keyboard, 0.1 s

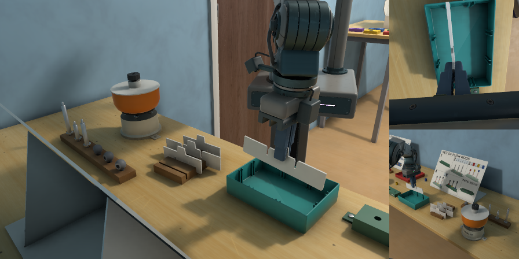R 145 295 509, -6 100 6, 73 0 69, 2. Camera 410, -2 43 90, 100 5 0

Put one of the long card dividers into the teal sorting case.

> a2 f5 w1 x2
